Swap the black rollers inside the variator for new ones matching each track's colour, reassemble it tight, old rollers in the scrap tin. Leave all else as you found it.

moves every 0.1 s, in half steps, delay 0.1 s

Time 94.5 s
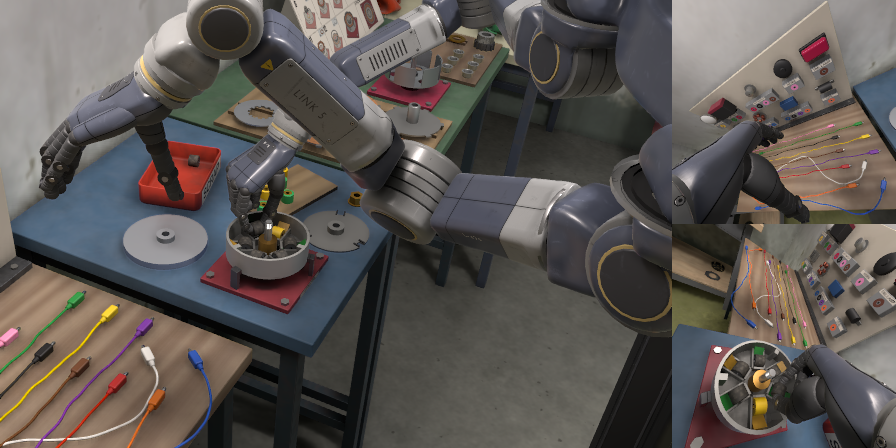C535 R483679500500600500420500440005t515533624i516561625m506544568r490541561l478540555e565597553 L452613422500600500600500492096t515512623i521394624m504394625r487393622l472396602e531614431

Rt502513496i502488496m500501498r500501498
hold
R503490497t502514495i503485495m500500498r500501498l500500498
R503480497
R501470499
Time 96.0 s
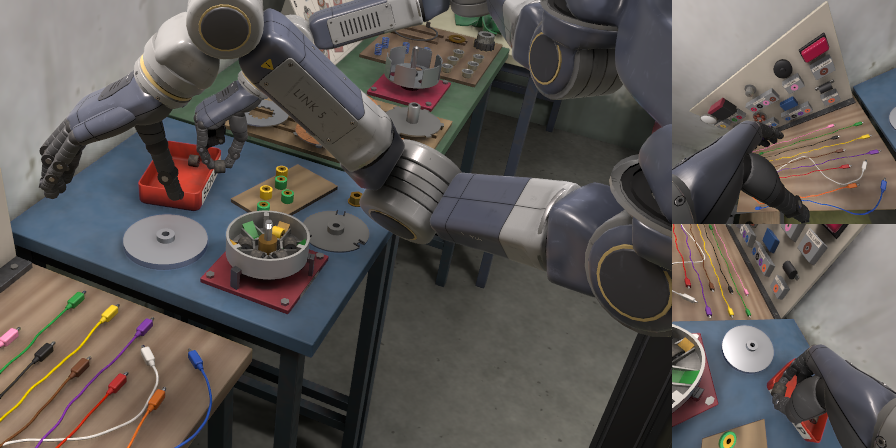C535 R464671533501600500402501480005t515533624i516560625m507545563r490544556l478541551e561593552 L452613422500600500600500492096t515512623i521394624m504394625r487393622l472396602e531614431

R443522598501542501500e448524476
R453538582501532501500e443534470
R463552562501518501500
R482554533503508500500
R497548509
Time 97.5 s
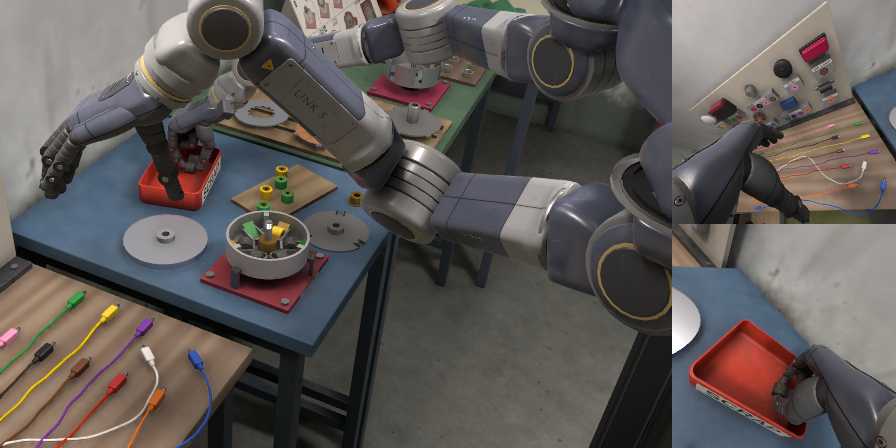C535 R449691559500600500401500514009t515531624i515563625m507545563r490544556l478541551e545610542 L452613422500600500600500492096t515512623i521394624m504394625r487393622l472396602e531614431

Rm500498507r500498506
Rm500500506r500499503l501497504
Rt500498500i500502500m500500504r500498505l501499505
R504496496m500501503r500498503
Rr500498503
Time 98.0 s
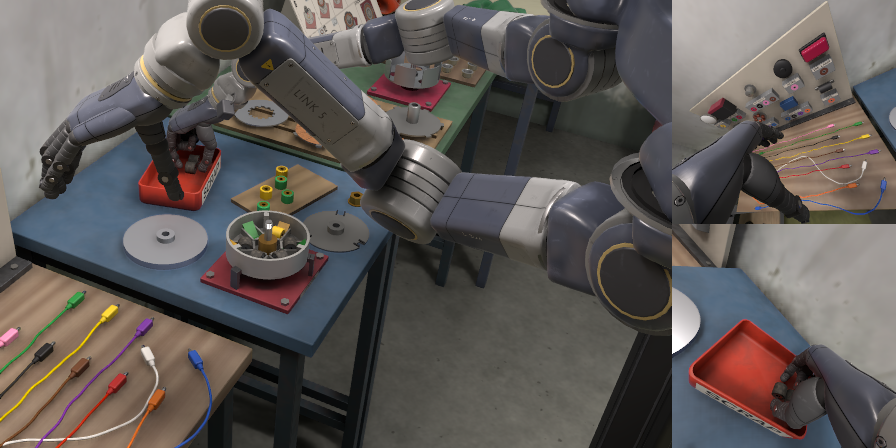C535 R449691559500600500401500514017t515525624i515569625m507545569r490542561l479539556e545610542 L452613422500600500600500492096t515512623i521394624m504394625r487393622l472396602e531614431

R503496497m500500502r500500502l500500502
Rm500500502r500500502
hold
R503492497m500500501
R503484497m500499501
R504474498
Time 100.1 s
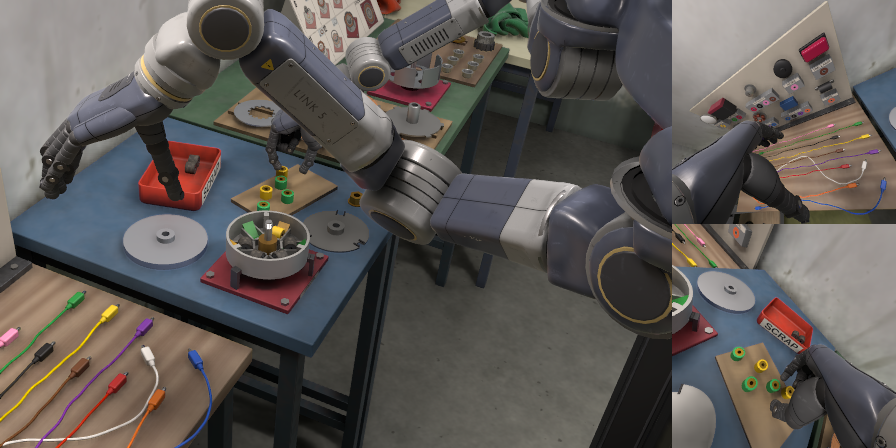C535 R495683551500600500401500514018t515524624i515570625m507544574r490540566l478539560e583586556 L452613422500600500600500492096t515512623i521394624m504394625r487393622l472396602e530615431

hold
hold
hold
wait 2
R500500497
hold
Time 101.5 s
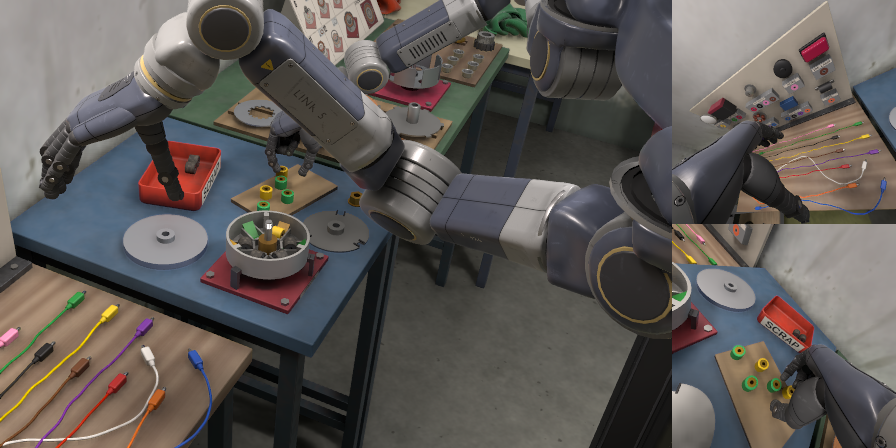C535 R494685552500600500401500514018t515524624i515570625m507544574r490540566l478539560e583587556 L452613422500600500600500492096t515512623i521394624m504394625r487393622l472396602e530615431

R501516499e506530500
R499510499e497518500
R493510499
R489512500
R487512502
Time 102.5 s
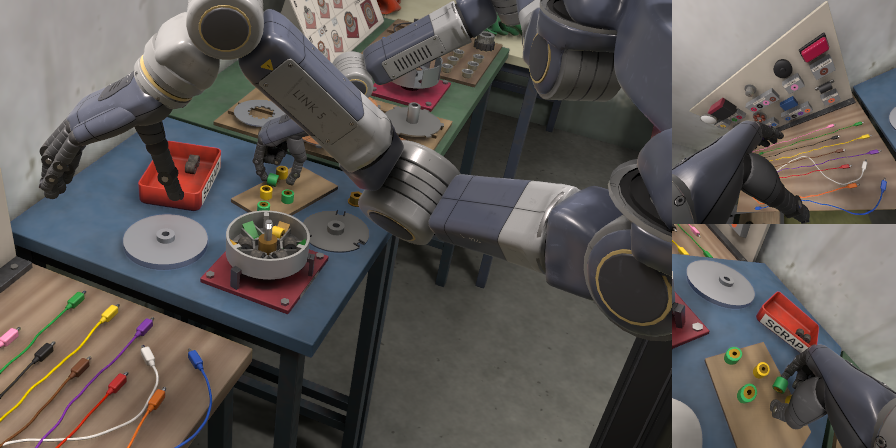C535 R488690553500600500401500513018t515524624i514570625m507544574r490540566l478539560e579595556 L452613422500600500600500492096t515512623i521394624m504394625r487393622l472396602e530615431

hold
hold
hold
hold
R501498496500502500500t500502500i500497500
R500498494500504500500i500496499m499500499
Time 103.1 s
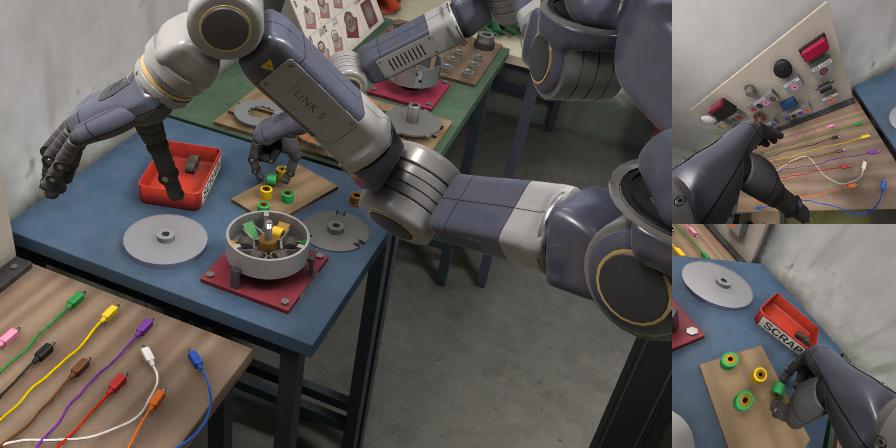C535 R487690553500600500401500514018t515524624i515570625m507544574r490540566l478539560e578595556 L452613422500600500600500492096t515512623i521394624m504394625r487393622l472396602e530615431

R498498496t501507499i501492498m500500497r500500498l500500498
Rt500503500i500496500m499500500r500500501l501500500
Rt500503501m500500501
Rt500501501i500499501l500500501
Rt500503500i500497500m500500501
Rt500502500i500499500
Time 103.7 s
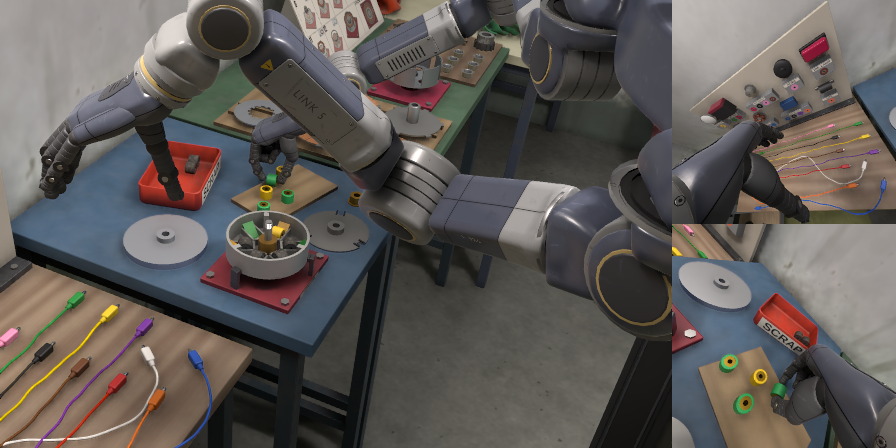C535 R486690553500600500401500515010t515529625i515564625m506544574r490540566l479539559e577595556 L452613422500600500600500492096t515512623i521394624m504394625r487393622l472396602e530615431

Rt500506499i500495499m500500499r500500498l500500499
Rt500510497i501491497m500500497r500500497l501500497
Rt501511497i502489497
Rm500500497r500500497l501501497
R501494496t501510497m500500497r500500497l501501497
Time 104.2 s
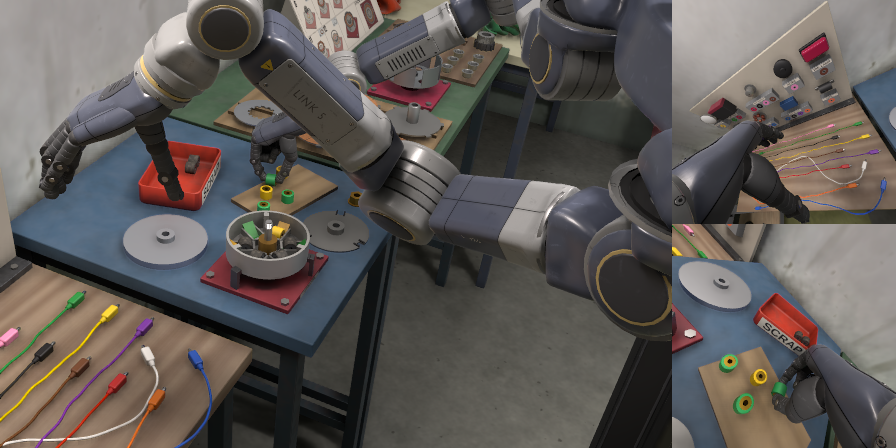C535 R486690553500600500401500515005t515533624i516561625m506544572r491540564l479539557e577595556 L452613422500600500600500492096t515512623i521394624m504394625r487393622l472396602e530615431

R501490496m500500497
R503486497m500500497r500500497l500500498
R503486497
R501490499m500500497r499500497l500500498
hold
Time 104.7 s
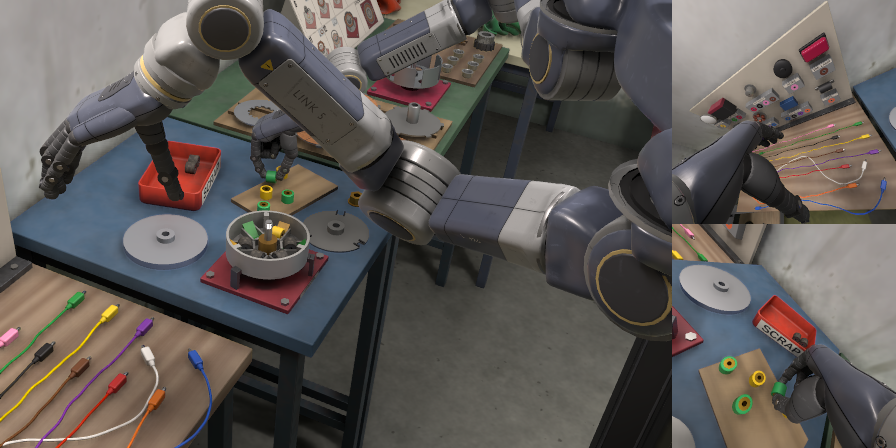C535 R486687552500600500401500515004t515533624i516561625m506544568r491540560l479540554e578594556 L452613422500600500600500492096t515512623i521394624m504394625r487393622l472396602e530615431

Rm500500497r500501498l500501498
hold
R503496497t502510497m500501498r500501499
R503486497500502500500
R501474493500500500500m500501499r499501499l500501499
R501454473500492500500e503468500 Le500500500
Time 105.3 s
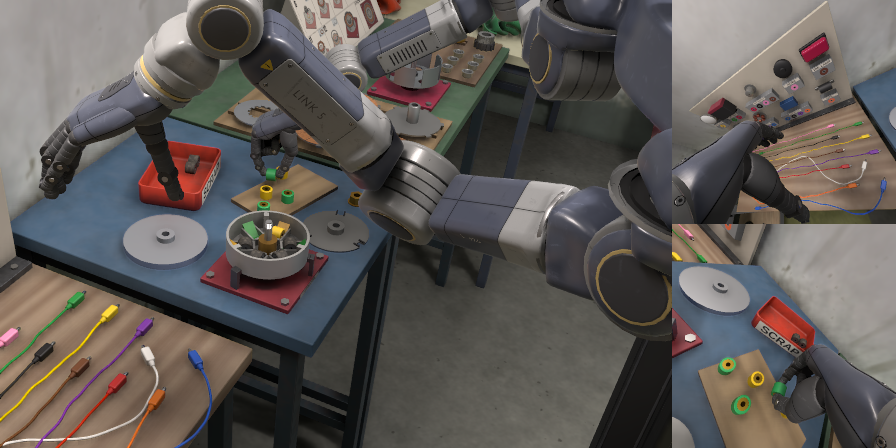C535 R486686553500600500401500516005t516533624i516561625m506545564r490541557l479541551e578593556 L452613422500600500600500492096t515512623i521394624m504394625r487393622l472396602e530615431

R500440448501480501500e499458499
R498446415500464500500r500502499
R496458391500450500500
R494466381500442500500
R494470381500442500500e479518499
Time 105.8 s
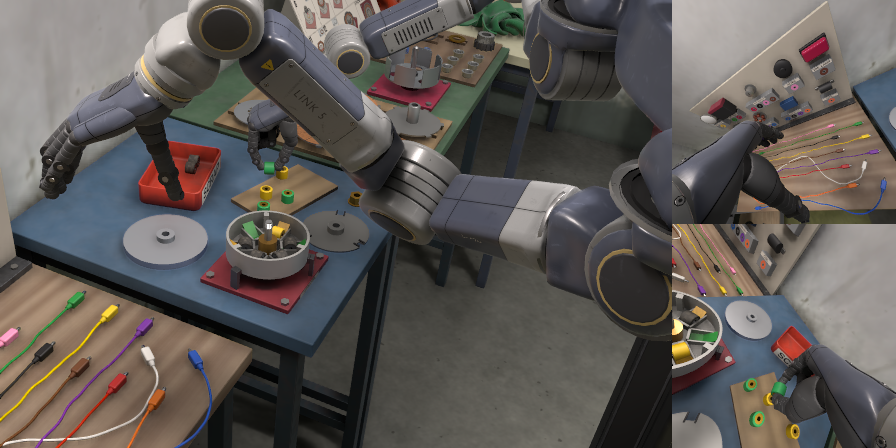C535 R485674536500600501400500490005t516533624i516561625m506545563r490543556l478542551e578586556 L452613422500600500600500492096t515512623i521394624m504394625r487393622l472396602e530615431

R494474381499442501500e465518497
R495478383497444500500
R497500401499460499500
R498526424500476500500
R499534458e469522492
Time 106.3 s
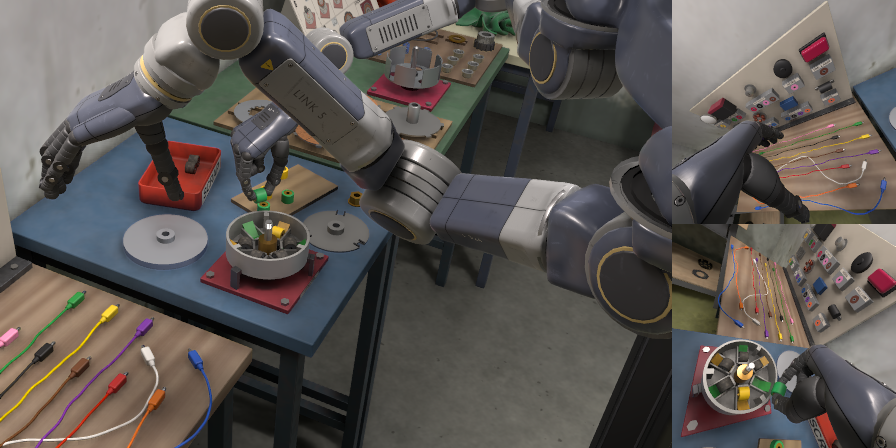C535 R484669505500600500417500444005t516533624i516561625m506545563r490543556l478542550e569591554 L452613422500600500600500492096t515512623i521394624m504394625r487393622l472396602e531615431

R502532486e483516495
R503522500500500500500
R503512500
R501506499
hold
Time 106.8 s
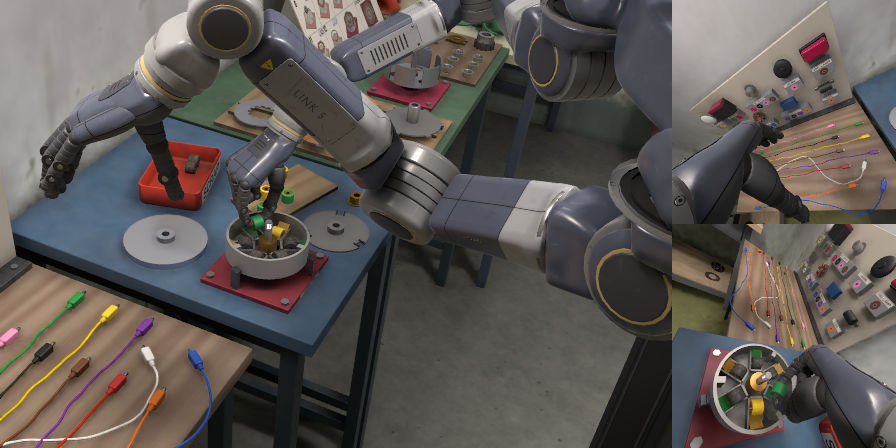C535 R483676500500600500420500440005t516533624i516561625m506545563r490543556l478542550e565595553 L452613422500600500600500492096t515512623i521394624m504394625r487393622l472396602e530615431

hold
hold
R504502498
R503508500
R501516499
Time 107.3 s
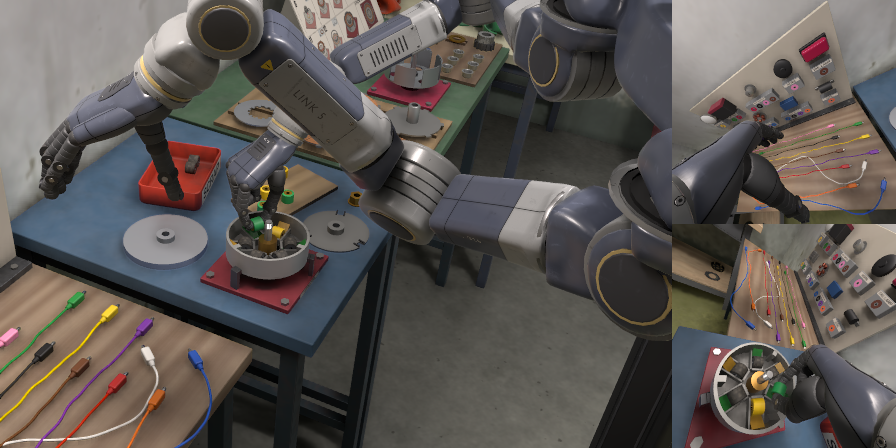C535 R483677500500600500420500440005t516533624i516561625m506545563r490543556l478542550e565596553 L452613422500600500600500492096t515512623i521394624m504394625r487393622l472396602e530615431

R503520497
R503516497
R501508499
hold
hold
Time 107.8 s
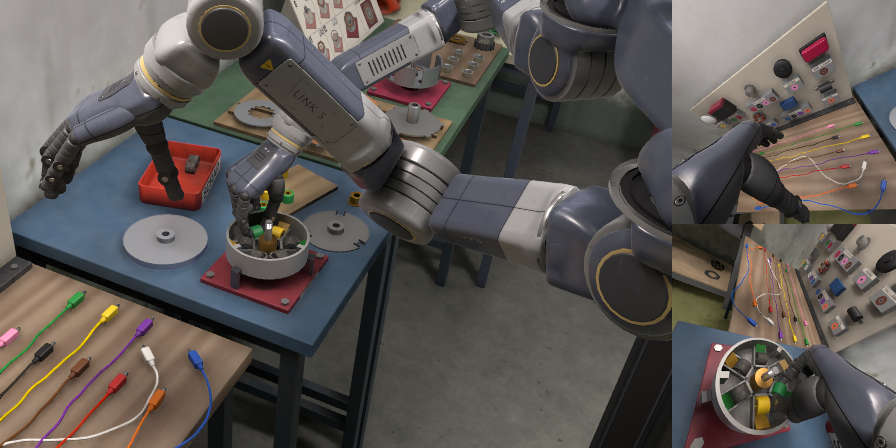C535 R483681500500600500420500440005t516533624i516560625m506545563r490543556l478542550e564599553 L452613422500600500600500492096t515512623i521394624m504394625r487393622l472396602e530615431

hold
Rt501507498i500492497
R501500499t500502499i500497499
R501498499t500499500i500501500
R501494499t500498500i500503500
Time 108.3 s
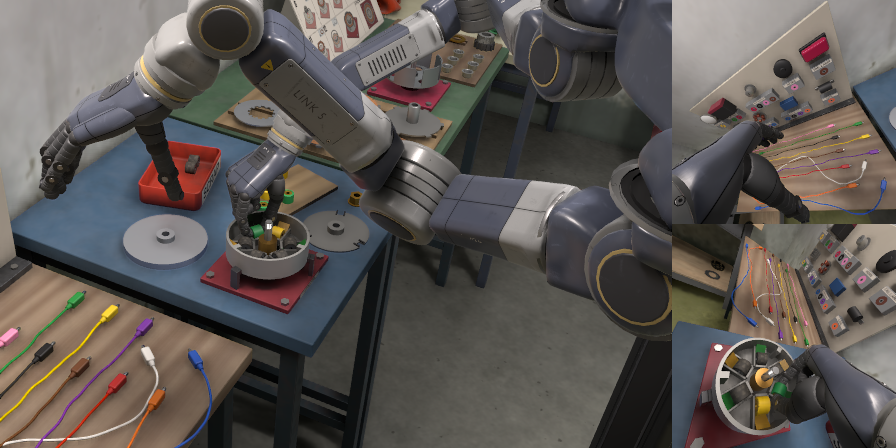C535 R483681500500600500420500440006t515531624i516560625m506545563r490543556l478542550e564599553 L452613422500600500600500492096t515512623i521394624m504394625r487393622l472396602e530615431

R501488499t500498500i500504500
R503480497t500497500i500503500
R503468497i500503500m500500502r500499502l500499501e499476501
R501462496501496501500t500498500m500499505r500498504l500499503
R498468490500474500500m500500506r500497505l501498506
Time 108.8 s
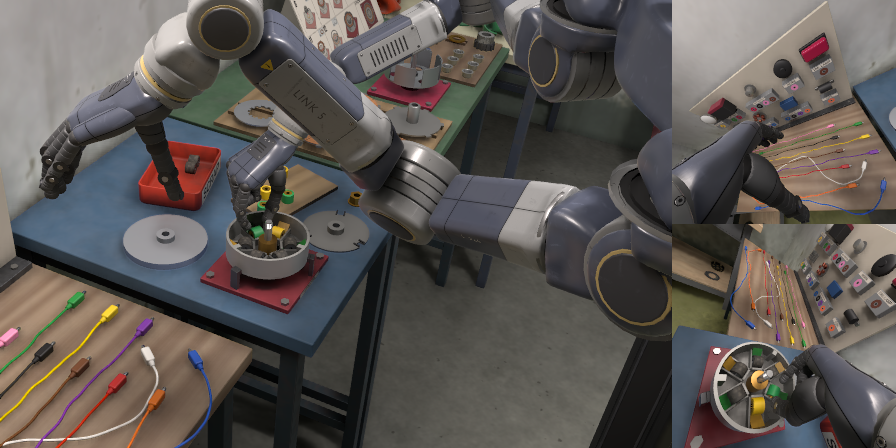C535 R483676500500600500420500440012t515528624i516565625m506545564r490542557l478541551e565596553 L452613422500600500600500492096t515512623i521394624m504394625r487393622l472396602e530615431

R497480486500450500500t500499500i500501500r500499506l500499504
R494490480500432500500i499501500m500499506
R494494478500422500500r500501503l500500502e446542476
R492498476500418500500r500500502e430526469
R494500478500420500500m500500502r500500502e423520462
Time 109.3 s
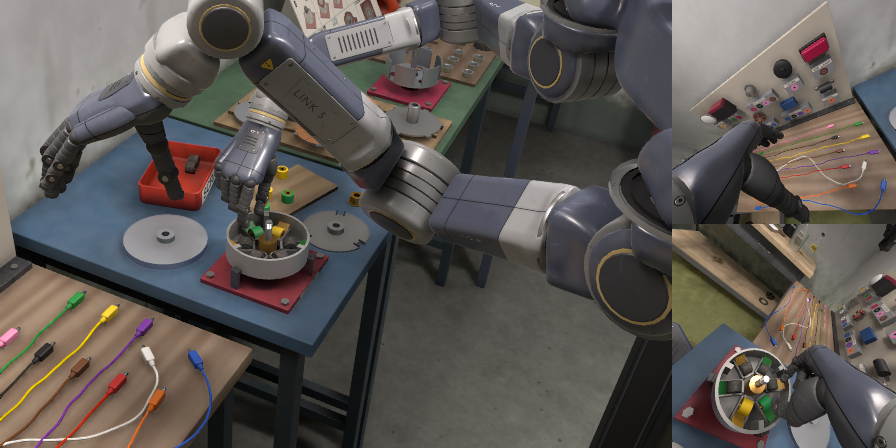C535 R482672496500600500464500407013t515527624i515567625m507543573r490541564l478540557e559604551 L452613422500600500600500492096t515512623i521394624m504394625r487393622l472396602e530615431

R495506479500430500500l500500502e430514461
R497514483500446500500r500499501e441510463
R500522492500470500500r500499501e465512475
R503528497501490501500l501500501e483514486
R503526500
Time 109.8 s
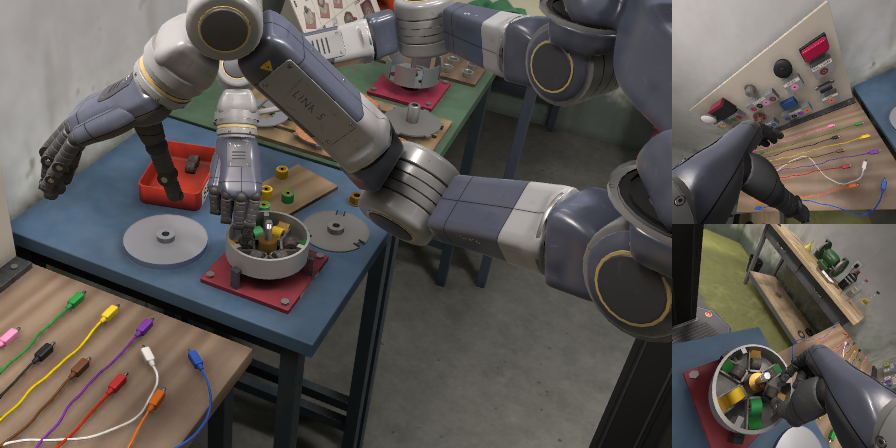C535 R480676492500600500512500401013t515527624i515567625m507543574r490540566l478540559e544608542 L452613422500600500600500492096t515512623i521394624m504394625r487393622l472396602e530615431

R501520499l501499501
R503512497
R503508497t500501500i500498500
R501506499t500503500l500500499
R501506499t500502500
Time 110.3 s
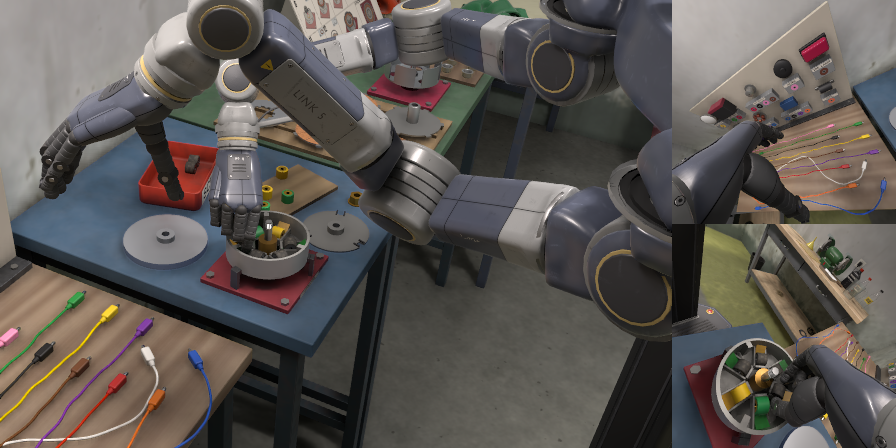C535 R480681492500600500512500401012t515528624i515567625m507543574r490540566l479539560e543610541 L452613422500600500600500492096t515512623i521394624m504394625r487393622l472396602e530615431

Rt500503500i500496500
Rt500503500
Rt499498500i500496500
Rt500502499i500498499
Rt500506498i501494498m500500498r500501498l500500499
Rm500500497r500500497l500501498
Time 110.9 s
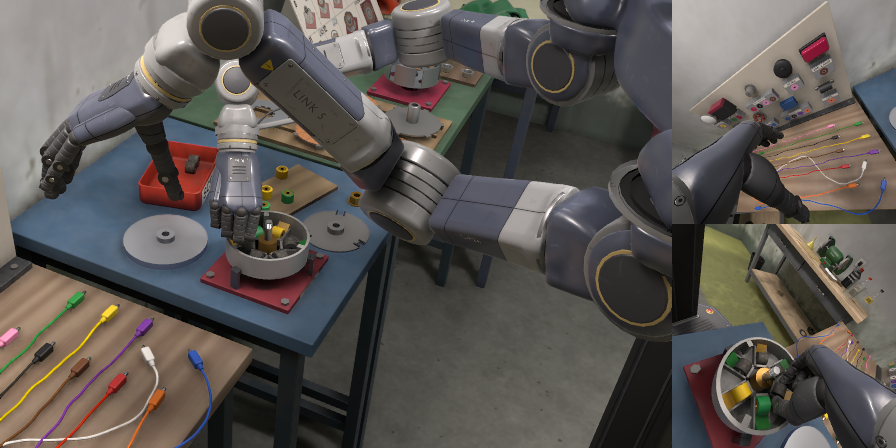C535 R480681492500600500512500401009t515530624i515563625m507543574r490540566l479539559e543611541 L452613422500600500600500492096t515512623i521394624m504394625r487393622l472396602e530615431

R501496499i501495499m500500497r500500497l500500498
R501492499m500500497r500500497l500501498
R501486499t501505499i501495499m500500497l500501498
R503482497t501506499i501494498m500500497r500501498l500501498
R503486497t501508499i501493498m500500497r500501498l500500498
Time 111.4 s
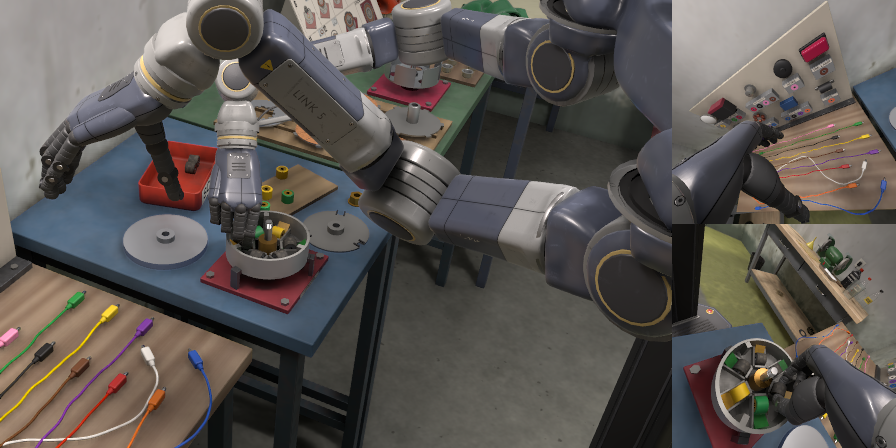C535 R480680492500600500512500401005t515532623i516561625m507544569r490540562l478540556e543610541 L452613422500600500600500492096t515512623i521394624m504394625r487393622l472396602e530615431

Rt501509498i501491497m500500497r500501498l500500498
Rt501510497i501490497r500501498
Rt501512497i501488497m500501498r500501498l500501498
R503498497t501513496i502487496m500501498r500501498
R503490497i502486496m500501498r499501498l500501498
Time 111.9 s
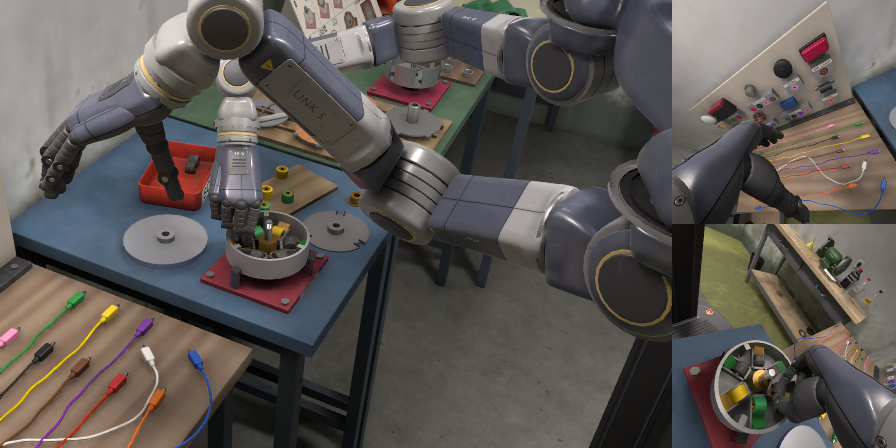C535 R480679492500600500512500401004t515533624i516561625m507544566r490542559l478541553e544610541 L452613422500600500600500492096t515512623i521394624m504394625r487393622l472396602e530615431

R501480499t501514495i502486495m500500498r499501498
R501468499e499478504
R500460503500502500500
R488456527500514500500
R470458555500532500500
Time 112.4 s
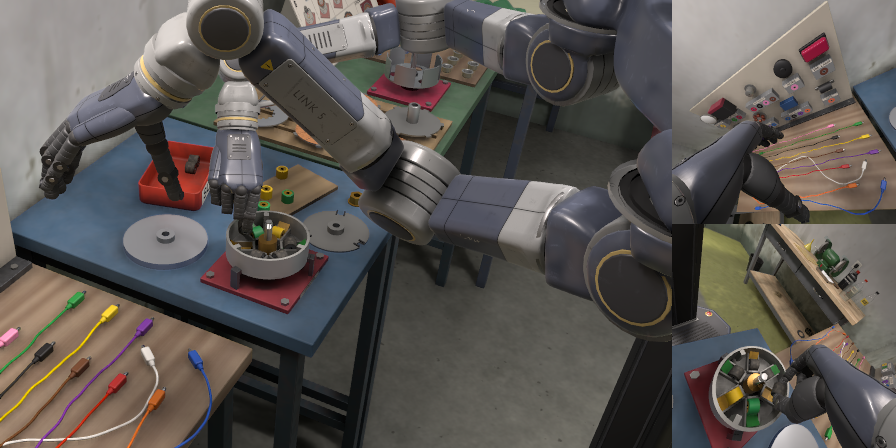C535 R479671493500600500510500401004t515533624i516560625m507545563r490543557l478542551e544606543 L452613422500600500600500492096t515512623i521394624m504394625r487393622l472396602e530615431

R461478573500556500500e527490518
R458500582500574500500e536498520
R458510585500582500500e534500519
R458512582500584500500e532498516
R458512582501584501500e529494513
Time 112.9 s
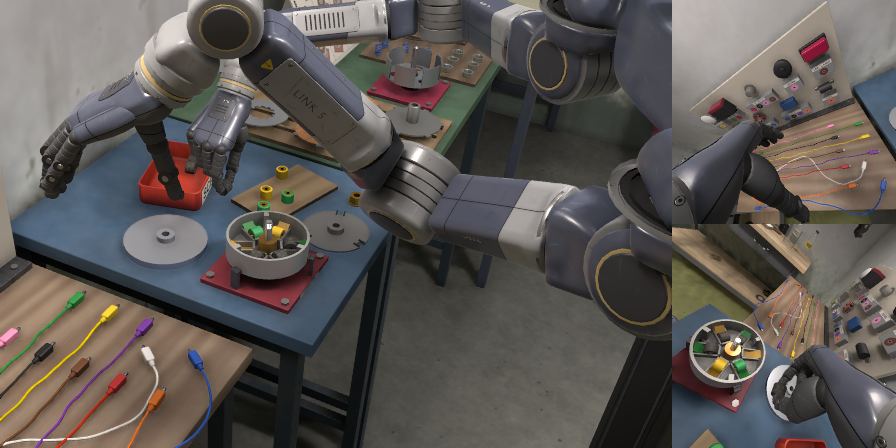C535 R468669515501600500451500413004t515533624i516560625m507545563r490543557l478542551e552604548 L452613422500600500600500492096t515512623i521394624m504394625r487393622l472396602e530615431

R458512582501584501500e519488509
R457512580501584501500e504478504
R457514580501584501500e490470499
R456514582501582501500e473466491
R457520580501578501500e451470482
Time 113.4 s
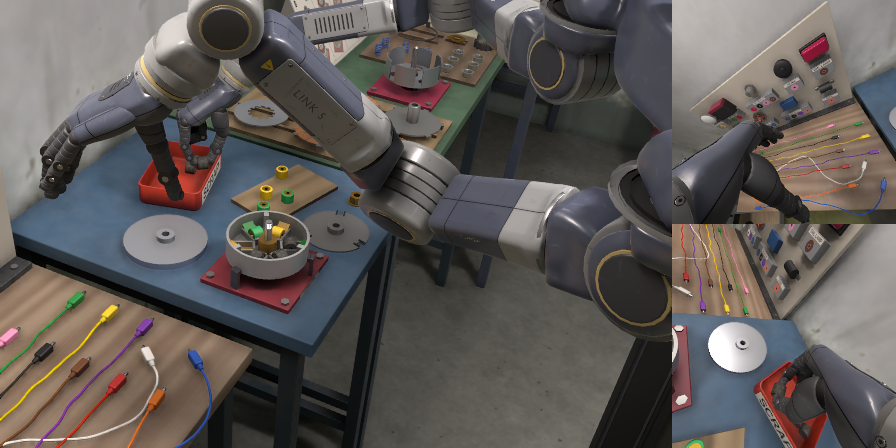C535 R456673538500600499403500474004t515533624i516560625m507545563r490543557l478542551e555599550 L452613422500600500600500492096t515512623i521394624m504394625r487393622l472396602e530615431

R461536570501560501500
R469552556503536500500
R485554530503516500500
R496546507
R503534497
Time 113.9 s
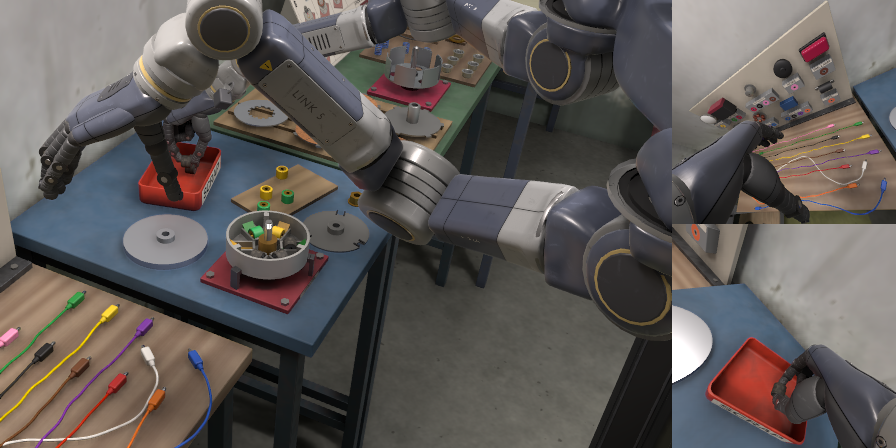C535 R448685553500600500401500514004t515533624i516560625m507545563r490543557l478542551e546601545 L451613422500600500600500492096t515512623i521394624m504394625r487393622l472396602e530615431

R503526494
R501516496
R503510497t502511497i502489497
R503504497500502500500t501504499i501496499
R503500497t500499500i500501500
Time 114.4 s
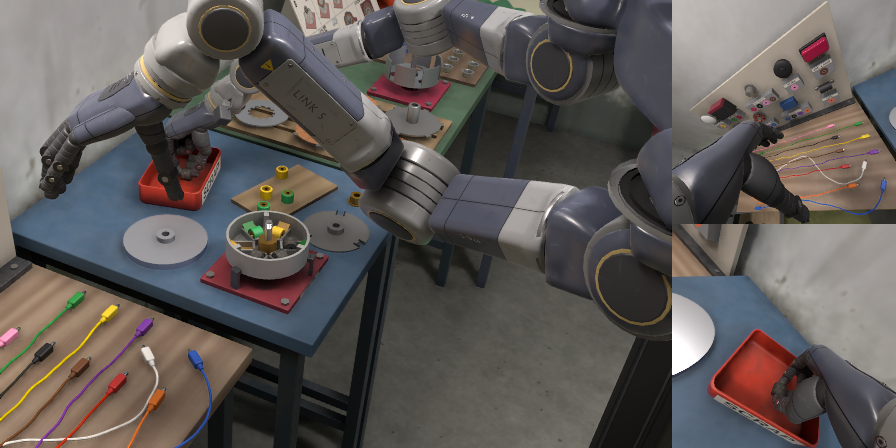C535 R448690553500600500401500513005t515533624i516560625m507545563r490543557l478542551e545606543 L452613422500600500600500492096t515512623i521394624m504394625r487393622l472396602e530615431

Rt500498500i500502500
Rt500497500i500503500
R503500497t500496500i500504500
Rt500494500i499506500m500500502r500500502l501498502
Ri499505500m500498507r501497504l500499503
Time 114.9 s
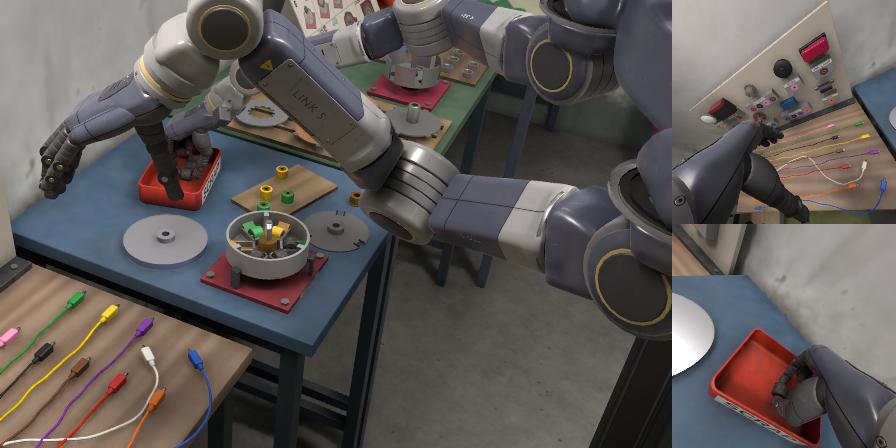C535 R448691553500600500401500514011t515529624i516565625m507545563r490543557l478542551e544606543 L452613422500600500600500492096t515512623i521394624m504394625r487393622l472396602e530615431

Rm499499509r500498506l501498506
R503496497i500502500r500499503
R503496497t500499500m499501504r500500502l500500503
Rm500500502r500500502l500500502
R503496497t500499501m500500502
Rr500500502
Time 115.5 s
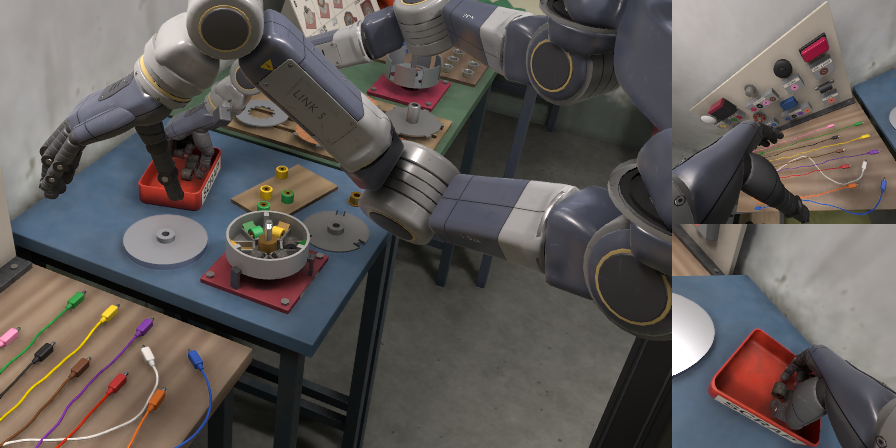C535 R448691553500600500401500514018t515524624i515570625m506543573r490541564l478539558e545606543 L452613422500600500600500492096t515512623i521394624m504394625r487393622l472396602e530615431

Rr500500502l501500501
R503492497
R503484497e497488500
R504472498r500500501e499478504
R503458497e502476507
R517452494500492500500e519472515
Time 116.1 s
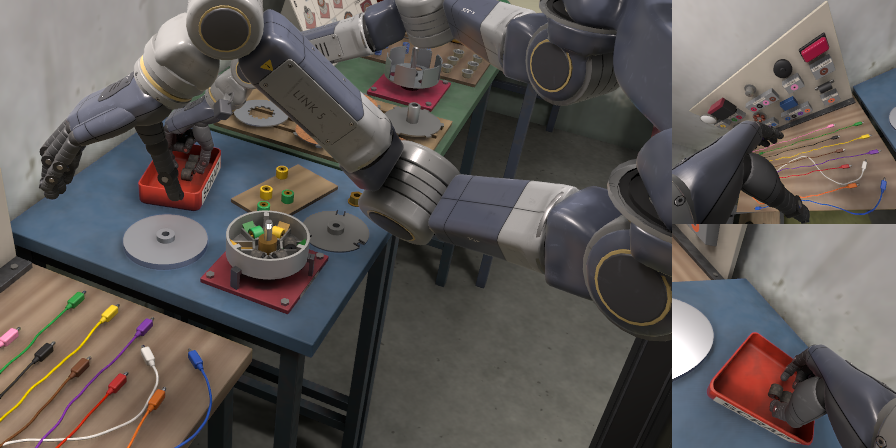C535 R448687553500600500401500514018t515524625i515570625m506543574r490541566l479539559e545603544 L452613422500600500600500492096t515512623i521394624m504394625r487393622l472396602e530615431

R539448490500478500500
R565458487500462500500
R583476482500446500500
R590490481500438500500e578540522
R593496481500434500500e570536514
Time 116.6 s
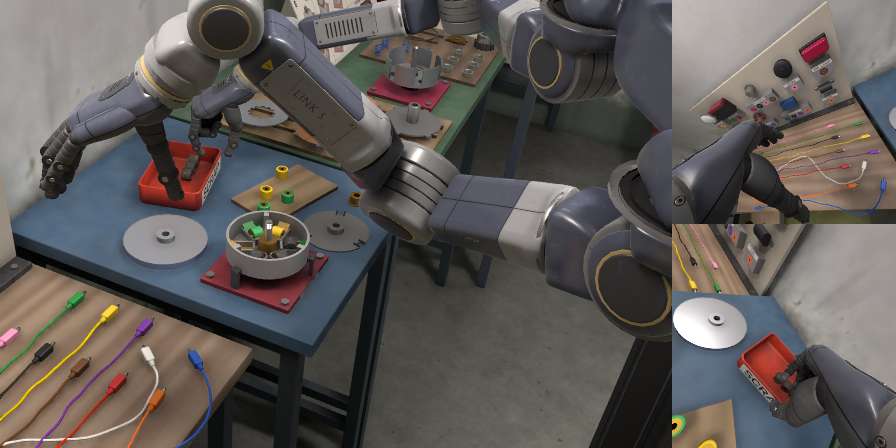C535 R463677550500600501402500481018t515524625i515570625m506543574r490541566l479539559e560600551 L452613422500600500600500492096t515512623i521394624m504394625r487393622l472396602e530615431

R591500479499436499500e557534507
R586504479497440500500e547528503
R573514481497452500500
R553528487499470499500
R532530492499486499500
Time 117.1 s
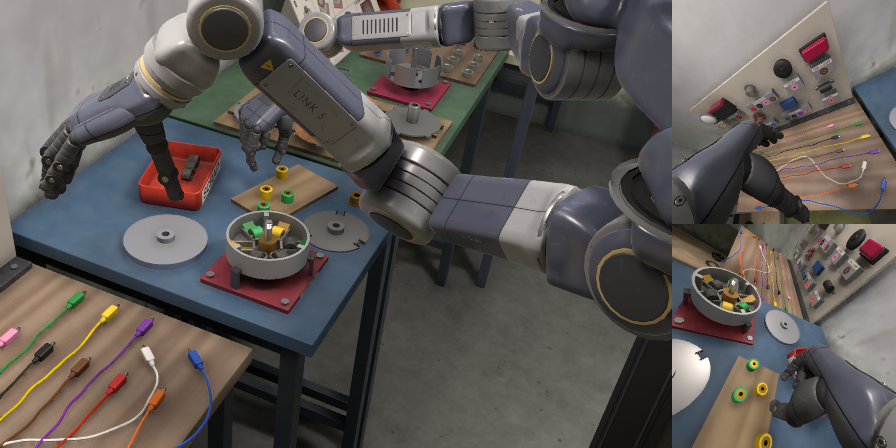C535 R485679546499600500424500435018t515524625i515570625m506543574r490541566l479539559e576608554 L452613422500600500600500492096t515512623i521394624m504394625r487393622l472396602e530615431

R514522497
R504510498
R500502497
hold
R503498497
